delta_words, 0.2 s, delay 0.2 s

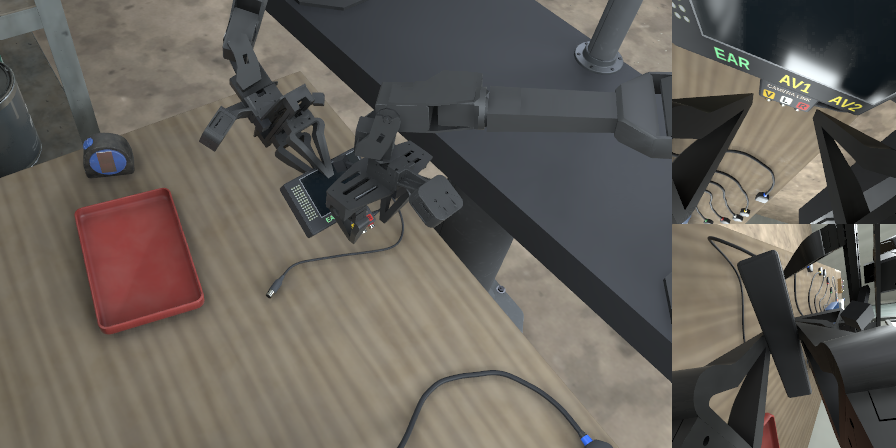R 25 700 609, 59 48 -66, 28 -88 -39, 24. L 93 732 545, -2 99 -10, 73 8 68, 58. Camera 827, 5 80 60, 100 -6 0

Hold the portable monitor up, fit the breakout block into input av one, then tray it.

R left 2 up 1 tipaway 0 close 10 L right 25 up 25 near 11 cw 1 close 1
